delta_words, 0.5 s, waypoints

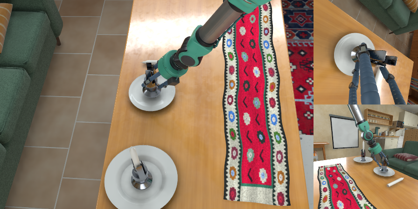R -114 1179 877, -53 82 23, -75 -58 32, 70. Camera 1828, -7 84 54, 100 8 0

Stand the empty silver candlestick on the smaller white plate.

R down 9 tipaway 0 close 30
